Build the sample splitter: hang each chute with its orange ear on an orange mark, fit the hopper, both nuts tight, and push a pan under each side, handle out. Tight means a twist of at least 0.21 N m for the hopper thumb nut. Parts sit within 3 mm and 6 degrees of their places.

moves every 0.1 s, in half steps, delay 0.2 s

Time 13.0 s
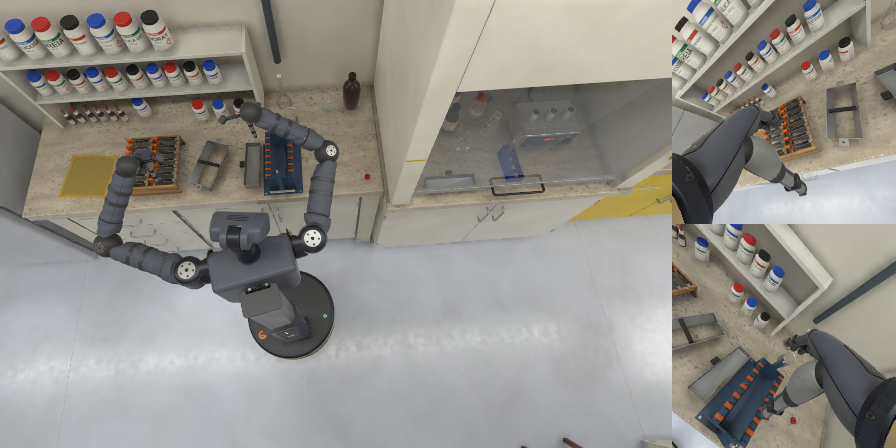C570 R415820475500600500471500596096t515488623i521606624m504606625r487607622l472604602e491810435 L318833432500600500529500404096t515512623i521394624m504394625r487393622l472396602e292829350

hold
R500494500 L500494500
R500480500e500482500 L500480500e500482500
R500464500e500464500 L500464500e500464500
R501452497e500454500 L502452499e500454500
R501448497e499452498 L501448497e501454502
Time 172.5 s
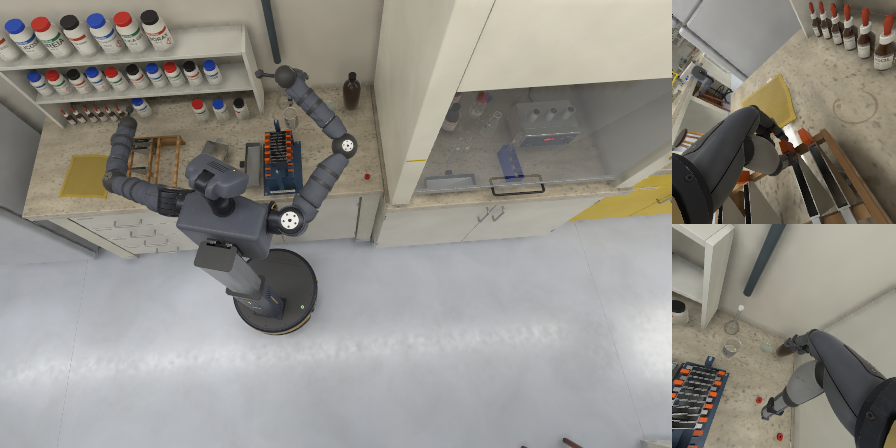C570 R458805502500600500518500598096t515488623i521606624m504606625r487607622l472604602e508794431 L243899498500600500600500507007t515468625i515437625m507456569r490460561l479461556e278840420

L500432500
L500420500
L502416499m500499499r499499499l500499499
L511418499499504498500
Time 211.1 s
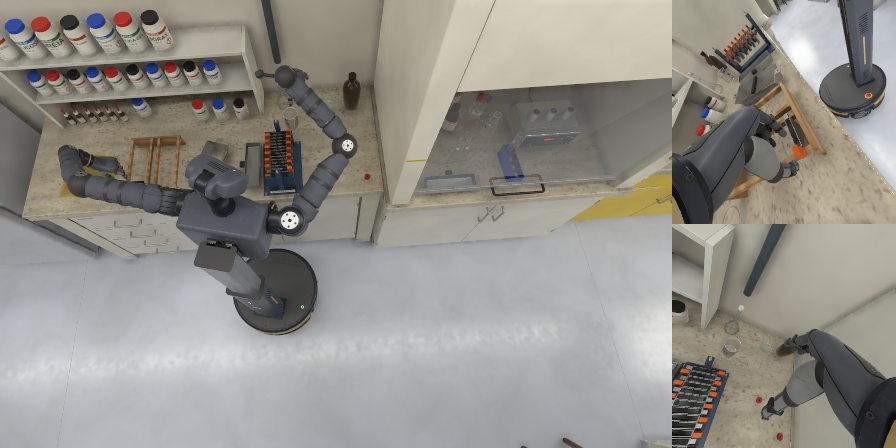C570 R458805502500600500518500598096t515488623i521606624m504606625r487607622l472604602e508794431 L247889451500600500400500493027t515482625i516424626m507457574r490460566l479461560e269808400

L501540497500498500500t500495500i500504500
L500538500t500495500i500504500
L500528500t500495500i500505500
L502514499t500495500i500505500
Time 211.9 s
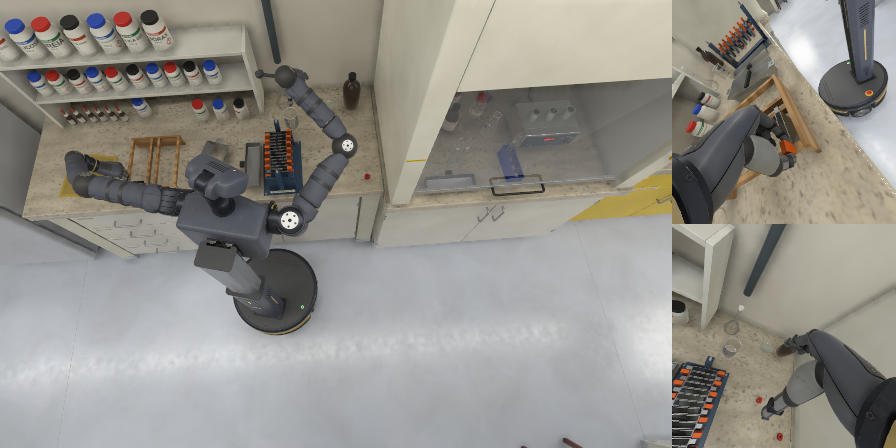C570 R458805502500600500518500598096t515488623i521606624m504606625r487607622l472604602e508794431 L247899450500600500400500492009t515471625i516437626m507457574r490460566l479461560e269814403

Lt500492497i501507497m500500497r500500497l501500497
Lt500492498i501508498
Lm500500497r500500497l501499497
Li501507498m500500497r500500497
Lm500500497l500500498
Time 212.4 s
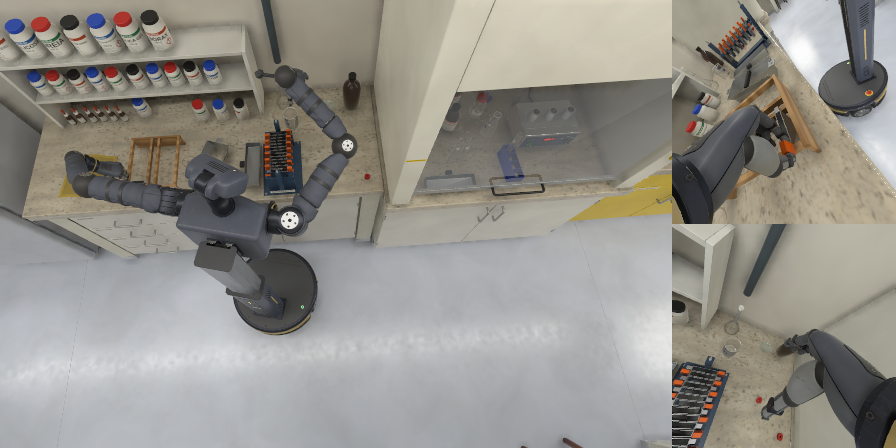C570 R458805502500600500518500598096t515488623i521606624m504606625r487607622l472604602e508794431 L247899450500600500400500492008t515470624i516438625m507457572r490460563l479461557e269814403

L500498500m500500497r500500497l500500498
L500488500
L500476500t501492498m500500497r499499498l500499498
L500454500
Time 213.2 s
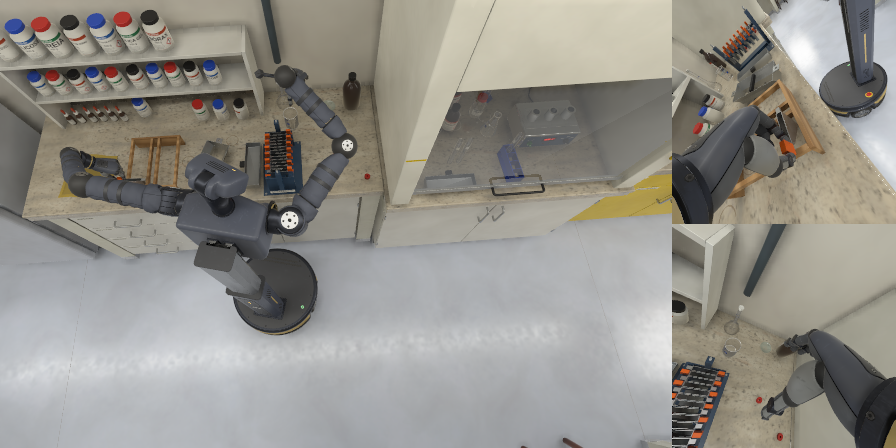C570 R458805502500600500518500598096t515488623i521606624m504606625r487607622l472604602e508794431 L247890450500600500400500492008t515470624i516438625m507456565r490459558l479460553e269808400

L518422505e503470472
L547442516e502476471
L580464530e504474476
L607478546e505478487
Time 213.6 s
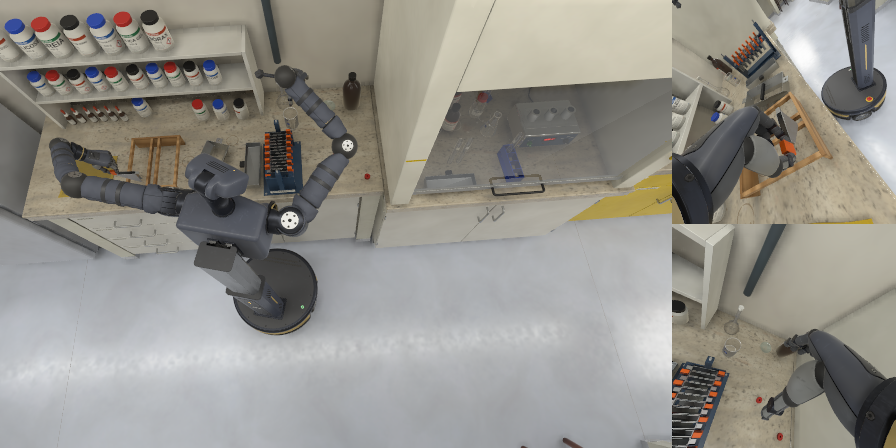C570 R458805502500600500518500598096t515488623i521606624m504606625r487607622l472604602e508794431 L249873451499600500400499492008t515470624i516438625m507456565r490458558l478459552e270800395

L622484556e503490501
L628488563e501502511
L628488564
L628490563
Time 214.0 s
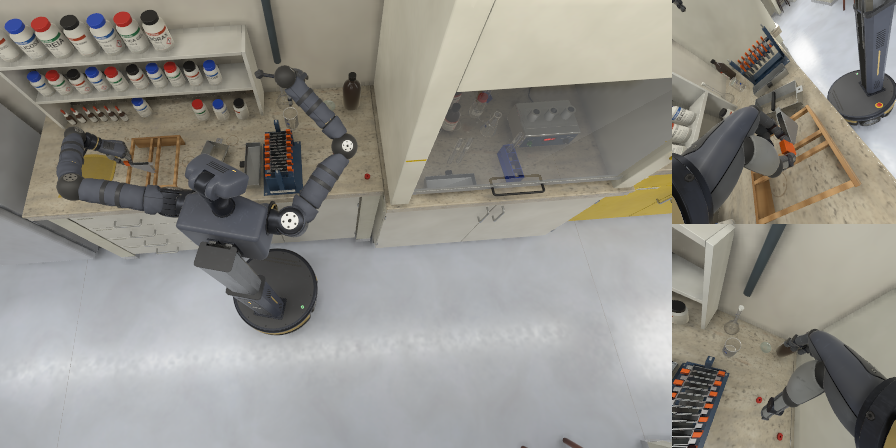C570 R458805502500600500518500598096t515488623i521606624m504606625r487607622l472604602e508794431 L270867460499600499400499492008t515470624i516438625m507455565r490458558l478459552e271796392

L627490556
L626488550
L627488543
L628488534
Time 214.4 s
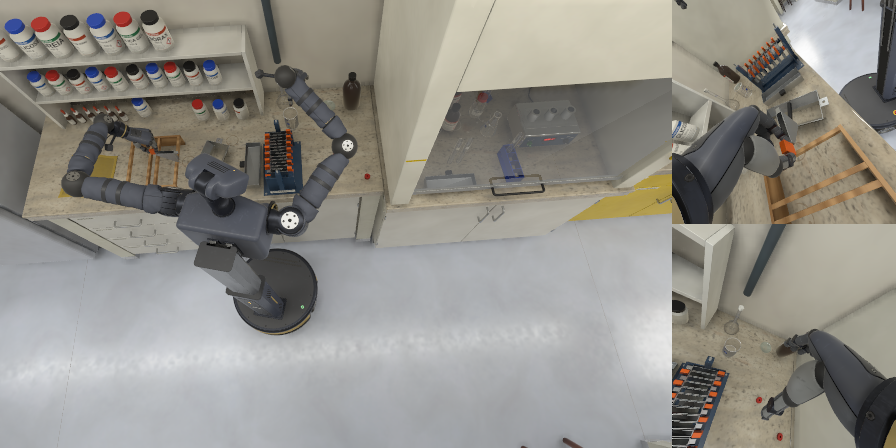C570 R458805502500600500518500598096t515488623i521606624m504606625r487607622l472604602e508794431 L297865473499600499400499492008t515470624i516438625m507455565r490458558l478459552e270802398

L626488526
L627488514
L629488503
L628488492
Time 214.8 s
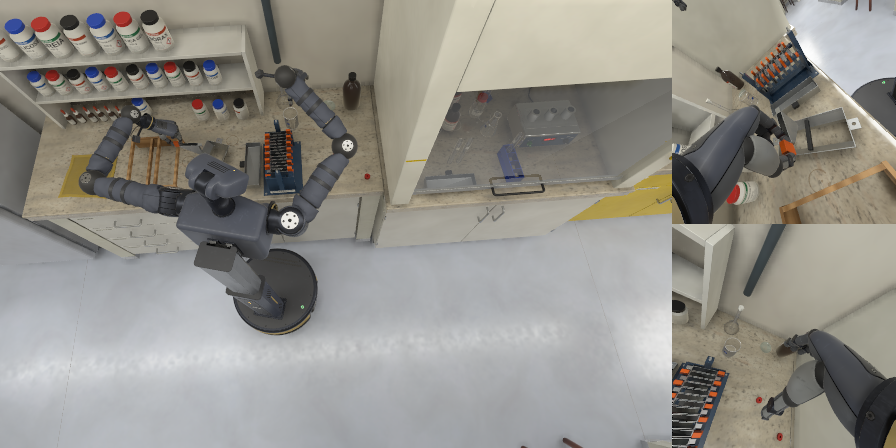C570 R458805502500600500518500598096t515488623i521606624m504606625r487607622l472604602e508794431 L324863481499600500400499492008t515470624i516438625m507455565r490458558l478459552e271823410

L628488481
L628486468
L627488460
L628488453
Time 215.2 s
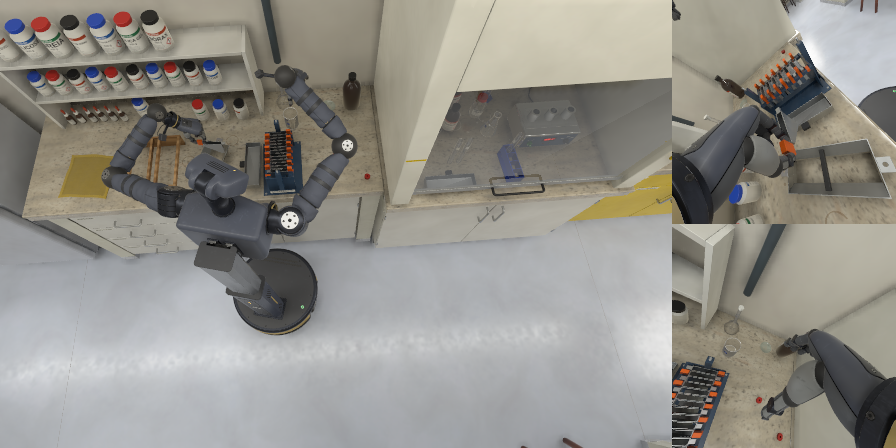C570 R458805502500600500518500598096t515488623i521606624m504606625r487607622l472604602e508794431 L351860480499600500400499492008t515470624i516438625m507455565r490458558l478459552e279838425

L627488446
L627488442
L628488439
L626488440
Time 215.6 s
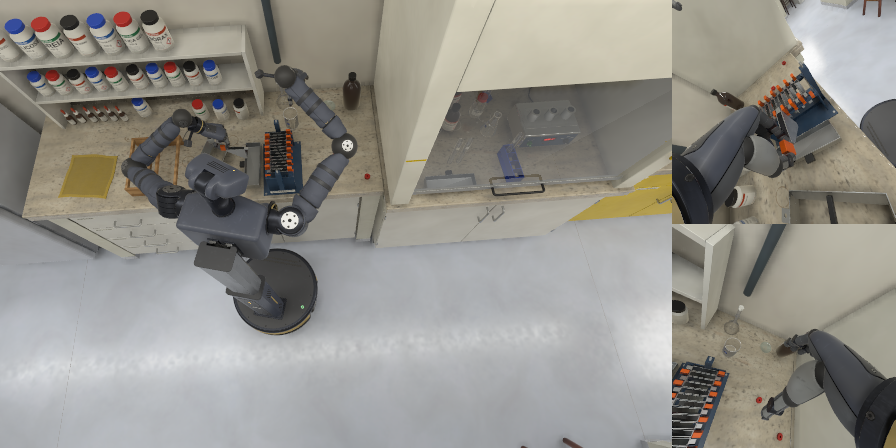C570 R458805502500600500518500598096t515488623i521606624m504606625r487607622l472604602e508794431 L378858470499600500400499492008t515470624i516438625m507455565r490458558l478459552e292846439

L619490443
L602490453
L583492464
L554494480
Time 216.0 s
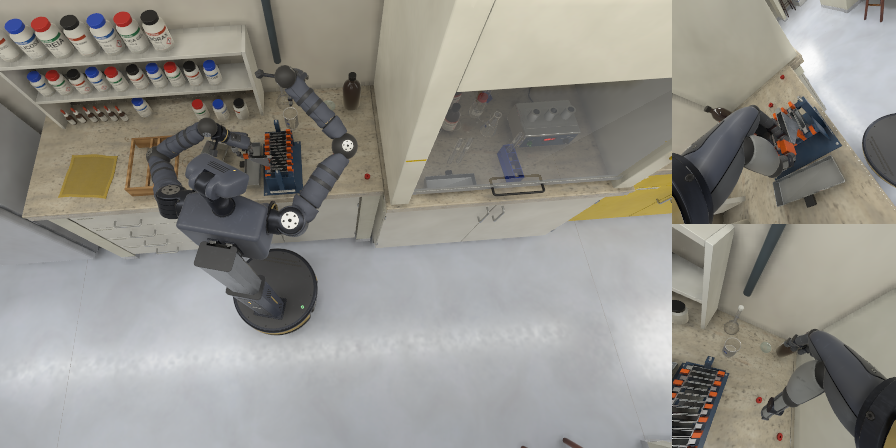C570 R458805502500600500518500598096t515488623i521606624m504606625r487607622l472604602e508794431 L405855458499600500400499492008t515470624i516438625m507455565r490458558l478459552e314849455

L533496489
L514498498
hold
hold
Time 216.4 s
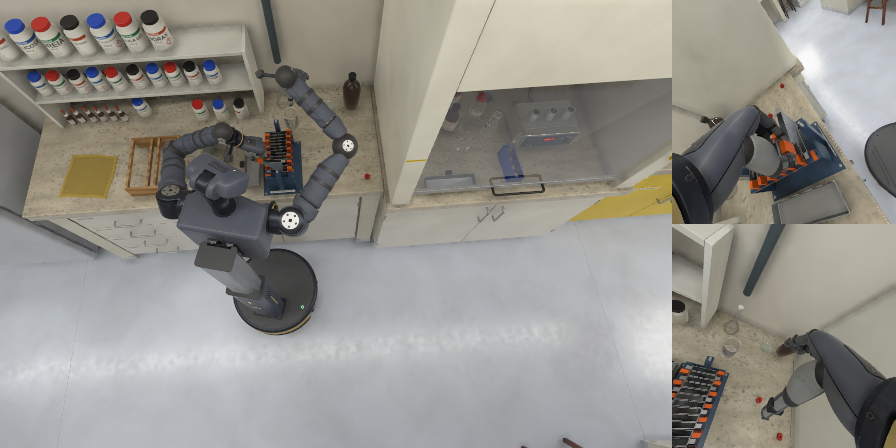C570 R458805502500600500518500598096t515488623i521606624m504606625r487607622l472604602e508794431 L419854453499600500400499492008t515470624i516438625m507455565r490458558l478459552e328848461

hold
hold
hold
hold
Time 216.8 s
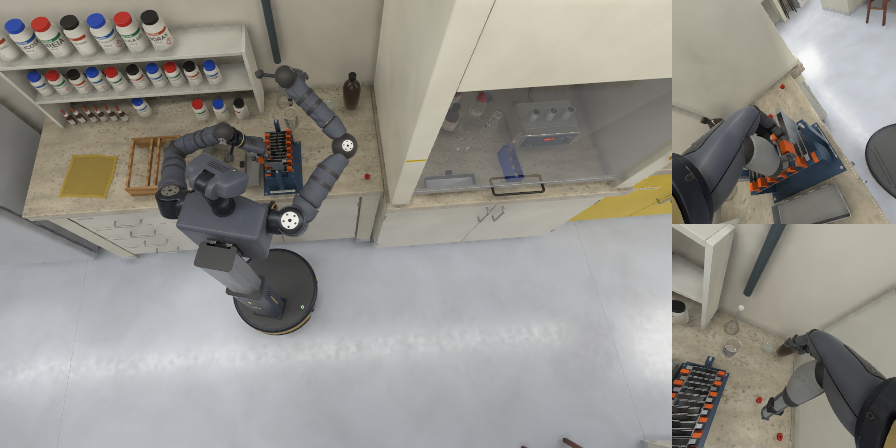C570 R458805502500600500518500598096t515488623i521606624m504606625r487607622l472604602e508794431 L419854453500600500400500492008t515470624i516438625m507455565r490458558l478459552e328848461

hold
hold
L500508500501500497500
L500520500502500495500
L498536501501500493500
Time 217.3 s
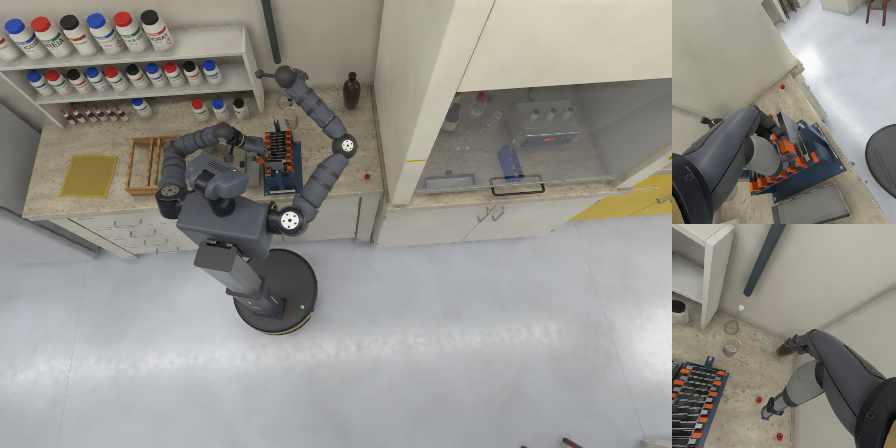C570 R458805502500600500518500598096t515488623i521606624m504606625r487607622l472604602e508794431 L419854453500600500400500492008t515470624i516438625m507455565r490458558l478459552e328848461

L498544501501500493500t502493499i501508498r500499500
L500538500502498495500
L500526500
L500514500
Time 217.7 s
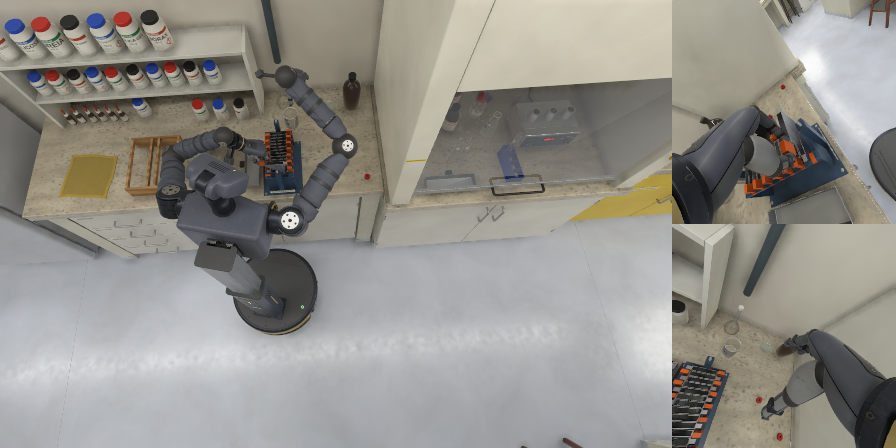C570 R458805502500600500518500598096t515488623i521606624m504606625r487607622l472604602e508794431 L419861453504600501400504492008t515470624i516438625m507455565r490458557l478459552e325854457

hold
hold
hold
Lt500493498
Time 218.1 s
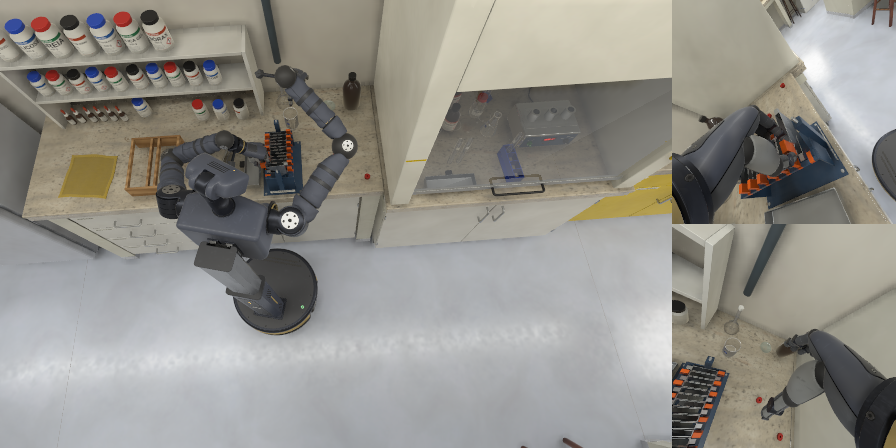C570 R458805502500600500518500598096t515488623i521606624m504606625r487607622l472604602e508794431 L419865453505600501401505491008t516470625i515438626m507455565r490457558l478459552e323856455

hold
hold
L502500499500502500500
L502502499500504500500
L500502500500506500500
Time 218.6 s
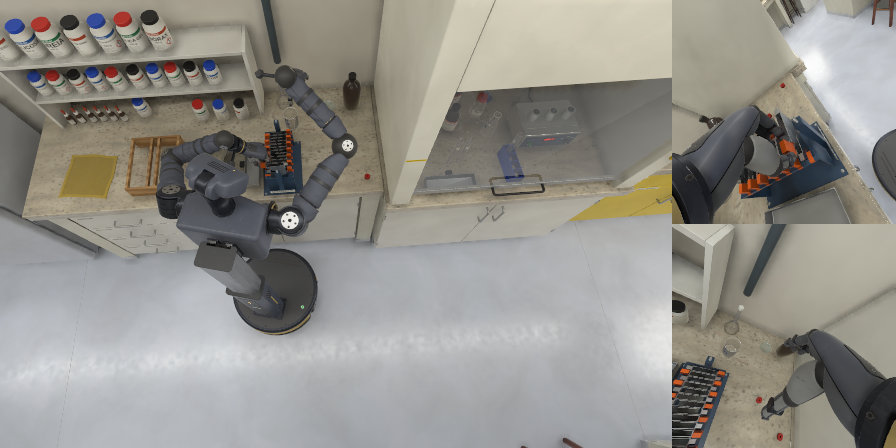C570 R458805502500600500518500598096t515488623i521606624m504606625r487607622l472604602e508794431 L419865453505600501401505491008t516470624i515438626m507455565r490457558l478459552e323856455

L500502500500506500500
L501506502501504502500
L500512500501504502500
L500516500
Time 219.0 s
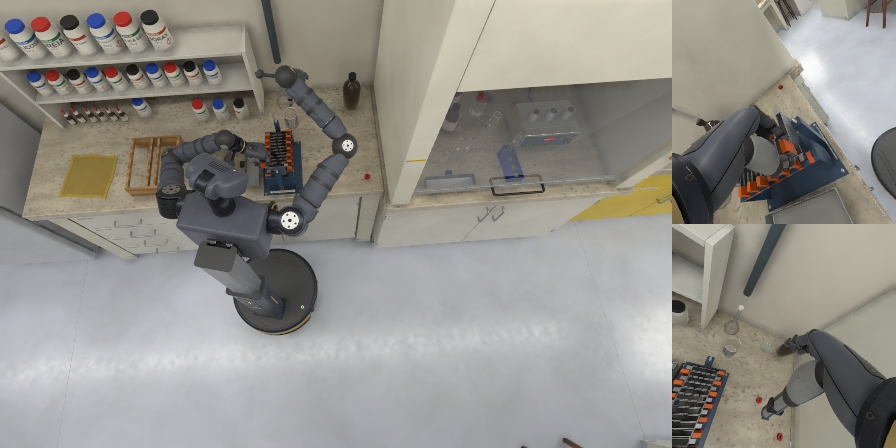C570 R458805502500600500518500598096t515488623i521606624m504606625r487607622l472604602e508794431 L419865453505600501400505495008t516470624i515438626m507455565r490457558l478459552e323856455

L500522500
L500532500
L499540498
L499546498t499494498
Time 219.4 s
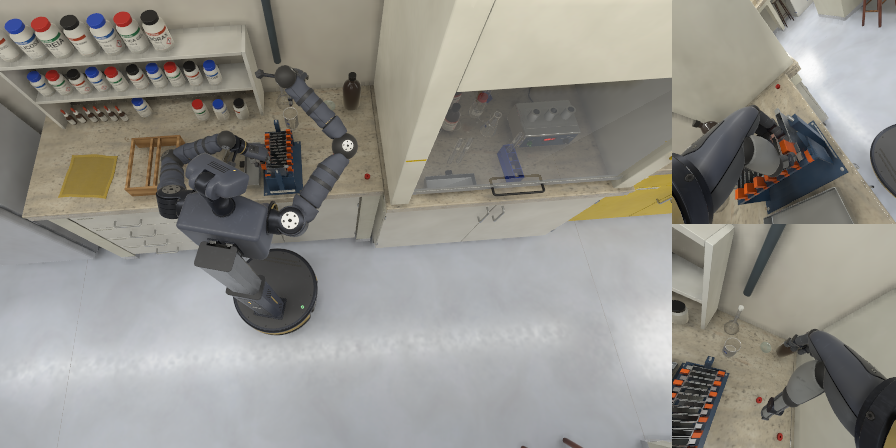C570 R458805502500600500518500598096t515488623i521606624m504606625r487607622l472604602e508794431 L419868454504600501400504496008t516470624i515438626m507455565r490457558l478459552e323857454

L500548500
L503540503
L505530502
L507522501
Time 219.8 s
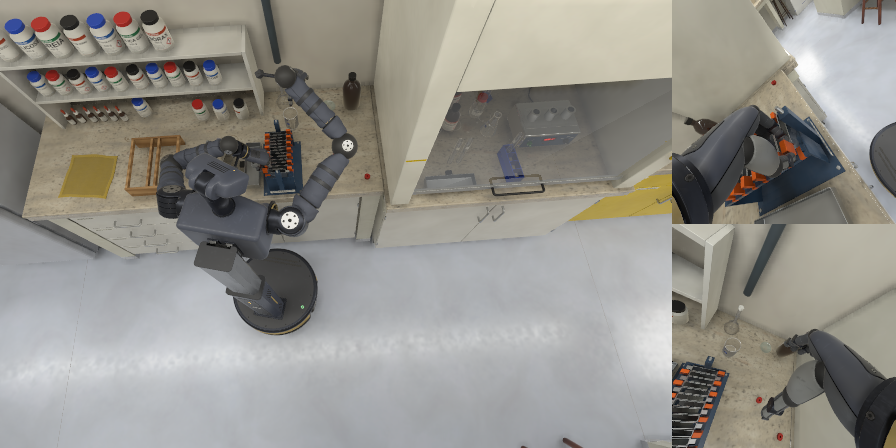C570 R458805502500600500518500598096t515488623i521606624m504606625r487607622l472604602e508794431 L419878453504600501400504496008t515470624i515438626m507455565r490457558l478459552e320862450

L506518499
L504514500
L500510500
L500506500
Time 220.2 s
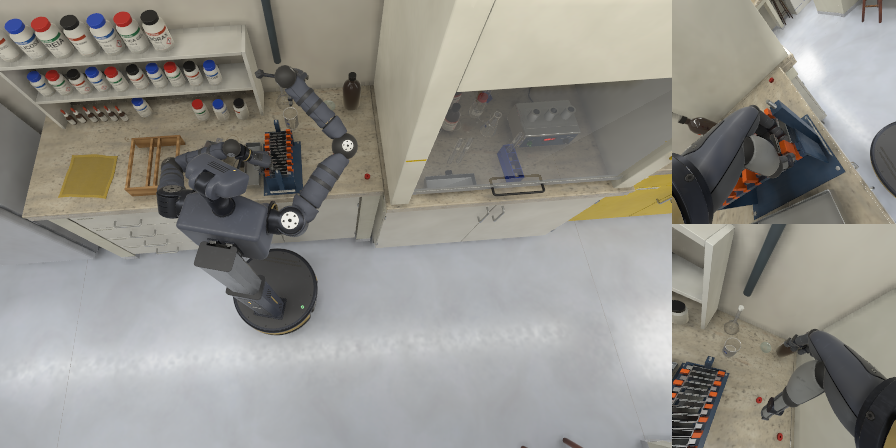C570 R458805502500600500518500598096t515488623i521606624m504606625r487607622l472604602e508794431 L421883454504600501400504496008t514470624i515438625m507455565r490457558l478459552e321864449

hold
hold
hold
hold
hold
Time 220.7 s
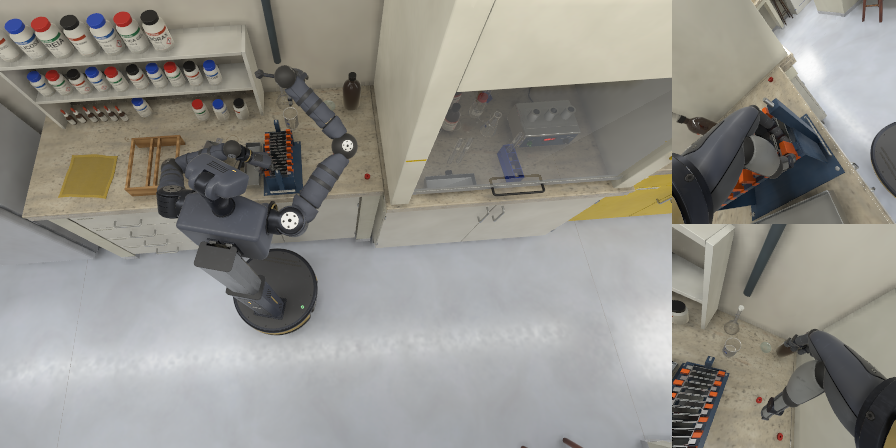C570 R458805502500600500518500598096t515488623i521606624m504606625r487607622l472604602e508794431 L421885454504600501400504496009t515471624i516440625m507455565r490457558l478459552e320865448

L502498499499498503500t501492498i501506498
L503496501500496504500
L504496500501496506500
L504496500501496506500
L504496500501496506500
L503500501
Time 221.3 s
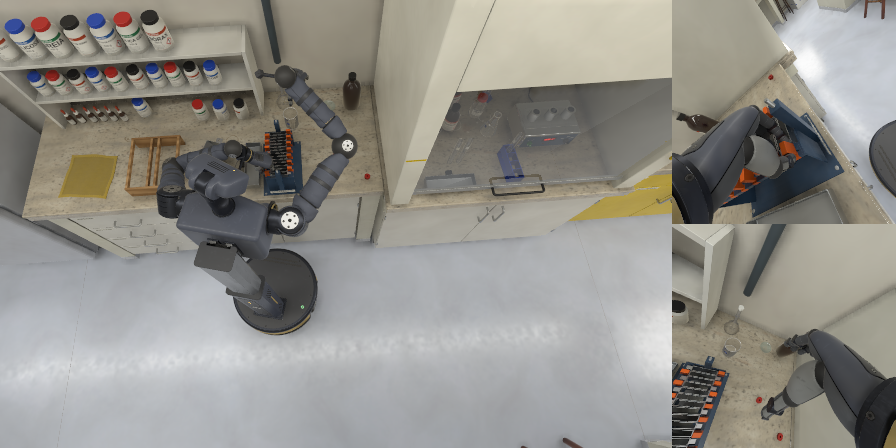C570 R458805502500600500518500598096t515488623i521606624m504606625r487607622l472604602e508794431 L421884454501600501400501494009t515471624i516440625m507455565r490457558l478459552e322864449

L502504499500498504500
L502508499
L503510501
hold
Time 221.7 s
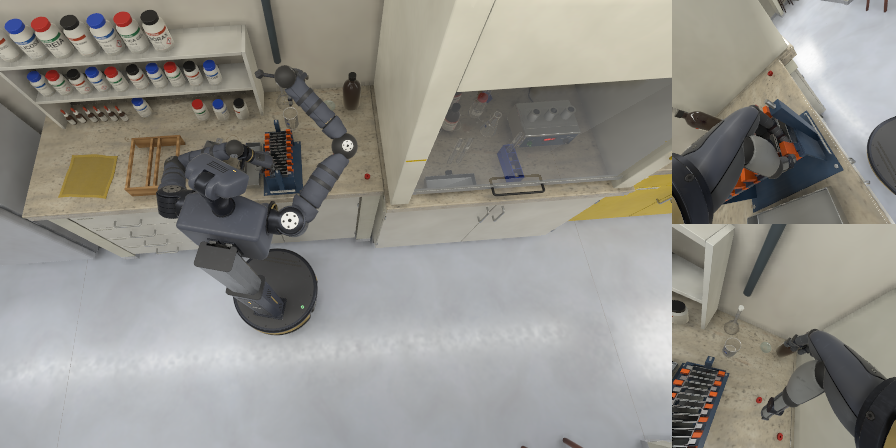C570 R458805502500600500518500598096t515488623i521606624m504606625r487607622l472604602e508794431 L421884454498600501400498492009t515472624i516440625m507455565r490457558l478459552e324864450

Lt502490498i500504499
hold
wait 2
L502496499
L502488499
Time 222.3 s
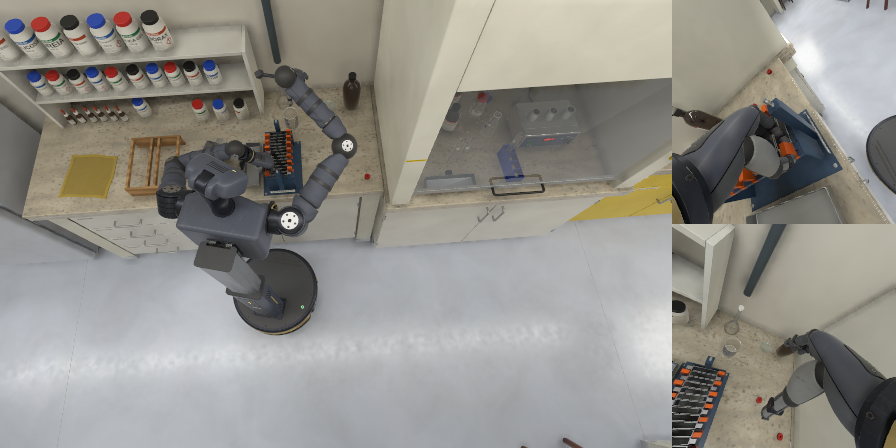C570 R458805502500600500518500598096t515488623i521606624m504606625r487607622l472604602e508794431 L421885454497600501400497492010t515473624i516441625m507455565r490457558l478459552e324864450

L502484499
L500484500
L500490500
hold
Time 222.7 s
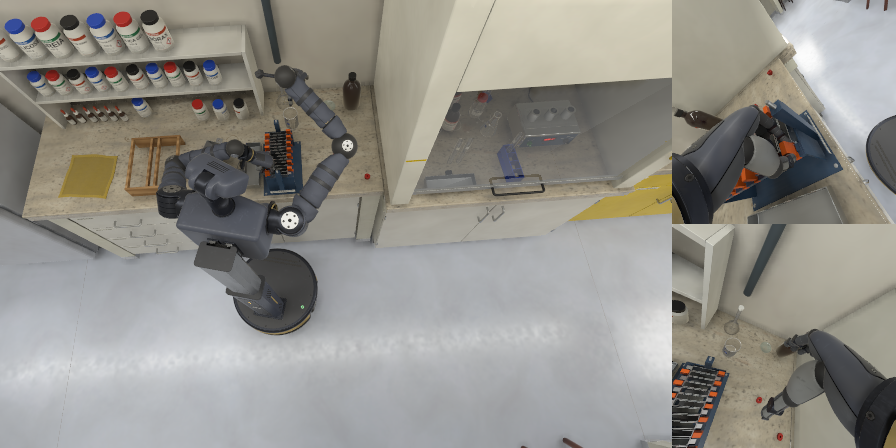C570 R458805502500600500518500598096t515488623i521606624m504606625r487607622l472604602e508794431 L421883454497600501400497492009t515471624i515439625m507455565r490457558l478459552e325863451

hold
hold
hold
hold
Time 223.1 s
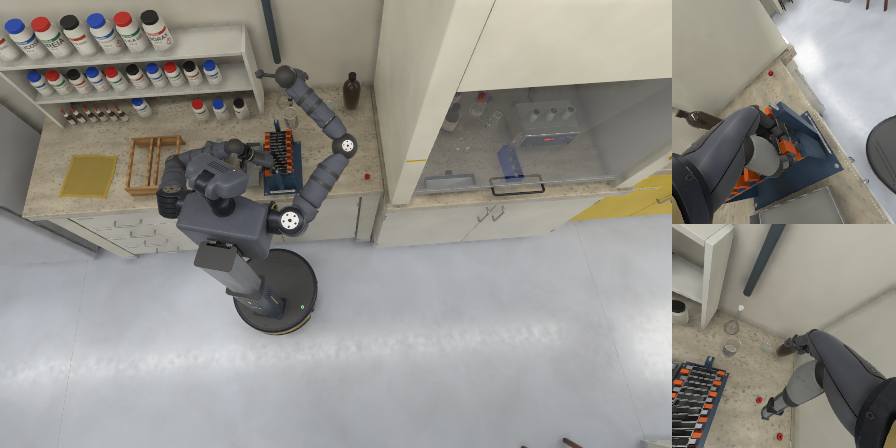C570 R458805502500600500518500598096t515488623i521606624m504606625r487607622l472604602e508794431 L421882454497600501400497492008t516470624i515438625m507455565r490457558l478459552e325863452

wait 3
L497504499500498500500
L496508500498498501500
L497510499t500493499i501508498
L500512500
L500512500
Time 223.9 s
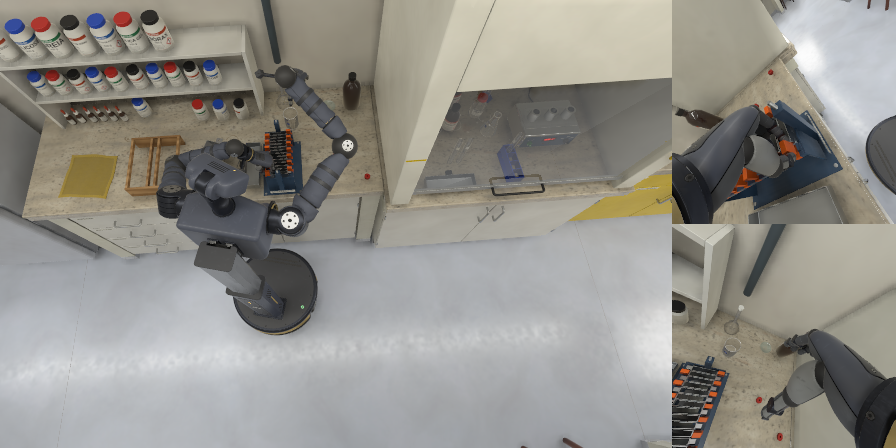C570 R458805502500600500518500598096t515488623i521606624m504606625r487607622l472604602e508794431 L421883454497600501400497491008t516470624i515438625m507455565r490457558l478459552e324863451

L500510500
L500506500
hold
hold
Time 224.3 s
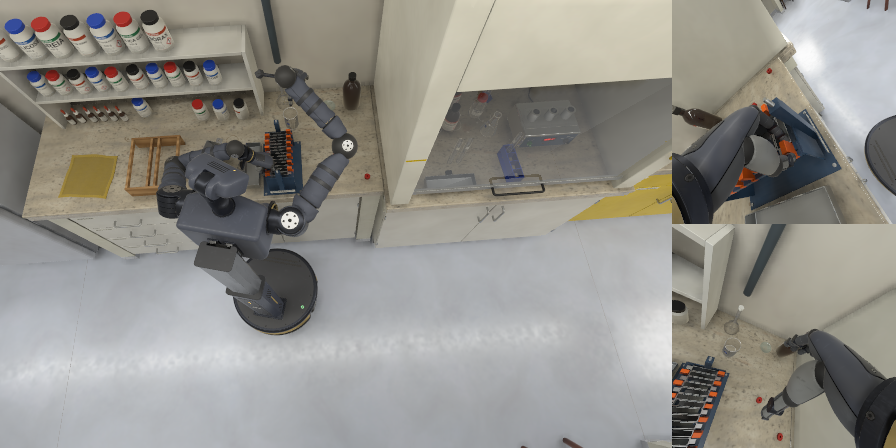C570 R458805502500600500518500598096t515488623i521606624m504606625r487607622l472604602e508794431 L421885454497600501400497491008t515470625i515438625m507455565r490457558l478459552e324864450

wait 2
L500500500t500496499i500504499
L499498498t500499500i500499500
L499498498t500502500i500498500
L500496500t500503500i500498500
L500488500t500504500i500497500
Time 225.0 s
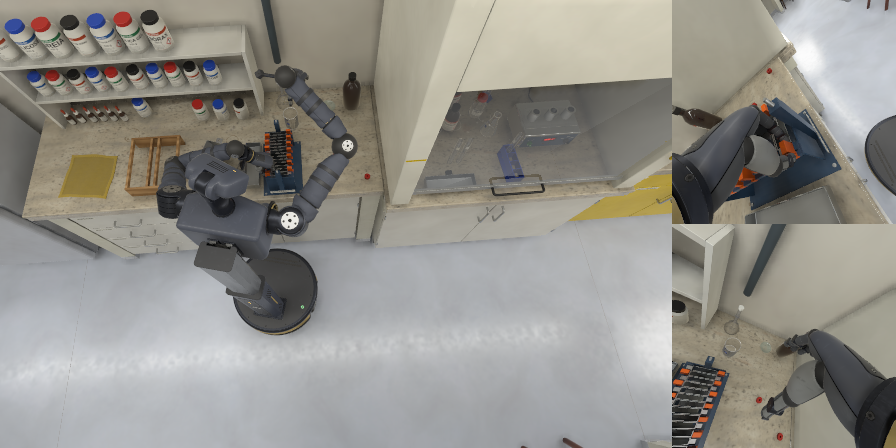C570 R458805502500600500518500598096t515488623i521606624m504606625r487607622l472604602e508794431 L421885454497600501400497491009t515471625i515438626m507455565r490457558l478459552e324864450

L500476500t500507500i500492500m500500502r500500502l500501502
L498454501500498500500t500510500i500488500m500499504r500500503l501502503
L492440506500494500500m499500506r500502506l501503503
L472454521499484498500m499500505l500501504
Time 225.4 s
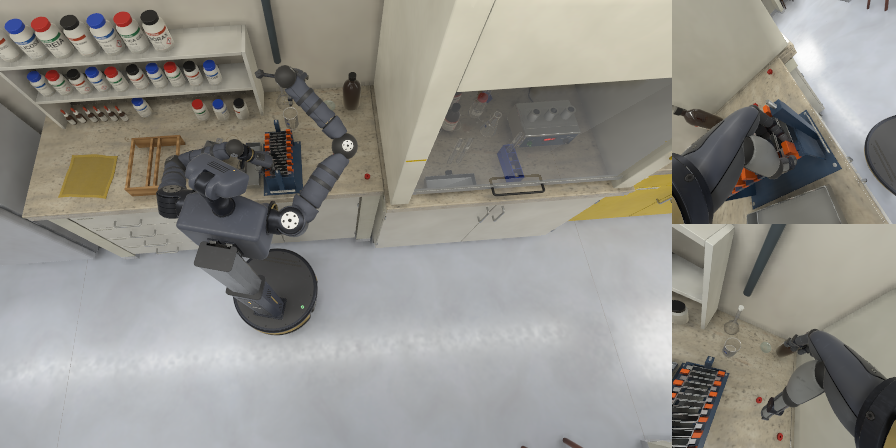C570 R458805502500600500518500598096t515488623i521606624m504606625r487607622l472604602e508794431 L421883454497600501400497491014t515474625i515435626m507455565r490457558l478459552e325863451

L449478539499470498500m500501505r500500502l500500504
L425504556499456498500r500500502
L408520568499446498500m500501502r500500502
L401528576501442497500l500500501
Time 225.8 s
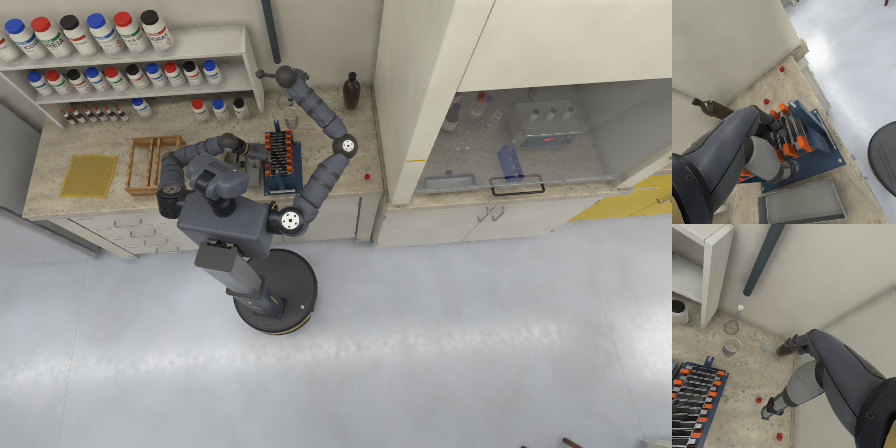C570 R459805502500600500518500598096t515488623i521606624m504606625r487607622l472604602e508794431 L416873458498600500402498479029t515483625i515424626m506456572r490459564l478461557e321859452

L403528575502442499500r500501501
L415524565502448499500
L432520553502458499500
L453514537500470500500
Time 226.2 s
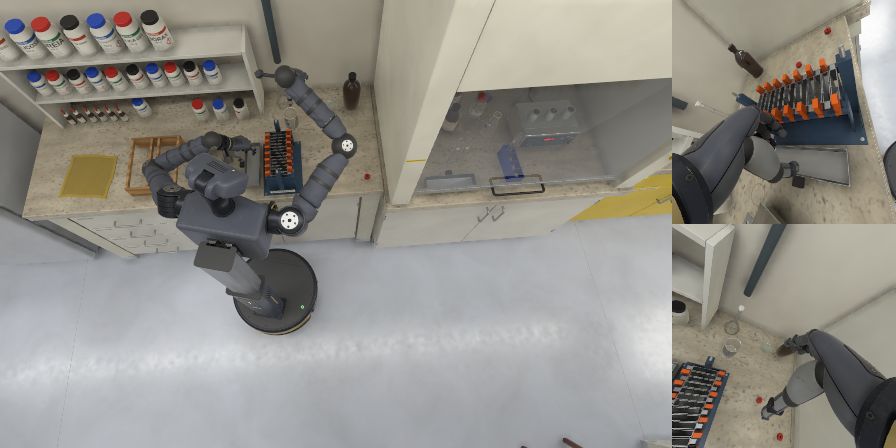C570 R458805502500600500518500598096t515488623i521606624m504606625r487607622l472604602e508794431 L398878471499600499416499446029t515483625i515424626m506457574r490459565l478461559e302857442

L471508522500482500500
L487504510
L496502502501498502500
hold
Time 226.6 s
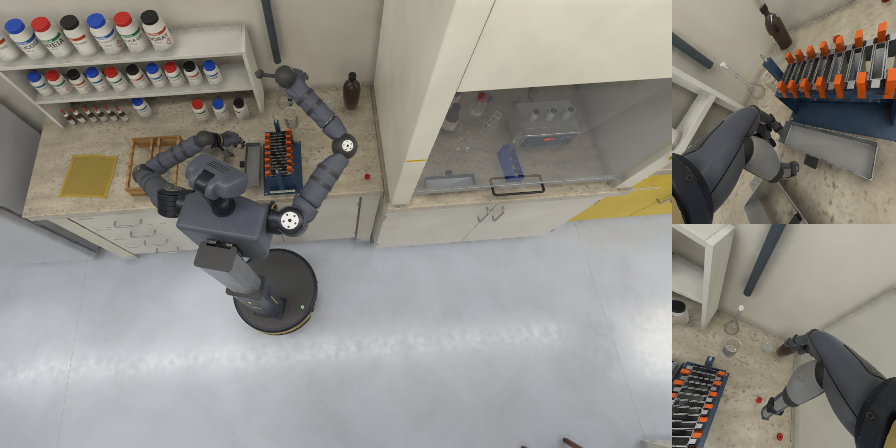C570 R458805502500600500518500598096t515488623i521606624m504606625r487607622l472604602e508794431 L384882482501600499435500424029t515483625i515424626m506457574r490460566l478461559e296856436

hold
L500498500
R500490500e500490500 L500490500e498488501
R500474500e500474500 L500474500e498472501
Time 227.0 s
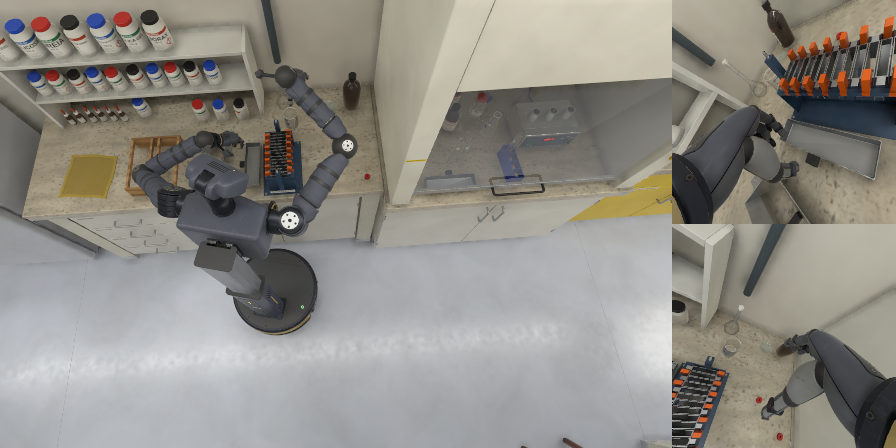C570 R458805502500600500518500598096t515488623i521606624m504606625r487607622l472604602e508794431 L384882482500600500436500423029t515483625i515424626m506457574r490460566l478461559e296856436

R499458498e498460501 L500458500e500460500
R499448498e498452501 L499448498e501454502
R499446498e497450499 L501446497e501452502
R500450500e498452501 L502450499e501454502
